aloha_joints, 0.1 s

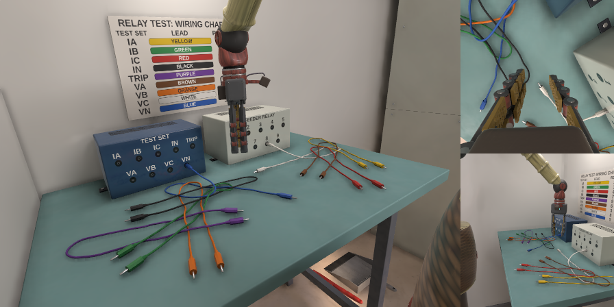R joints 9 32 27 75 0 46 -62, 686 -98 101, 0 0 -100, 80 -60 0, 42. Torso joints 300. Base. Camera 138 338 309, 76 -56 -32, -61 -79 -7
[0.150, 0.564, 0.463, 1.316, 0.004, 0.798, -1.082, 0.32, 0.300, 0.000, 0.000, 0.000]

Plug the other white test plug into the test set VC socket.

[0.211, 0.562, 0.480, 1.331, 0.003, 0.768, -1.479, 0.32, 0.300, 0.000, 0.000, 0.000]
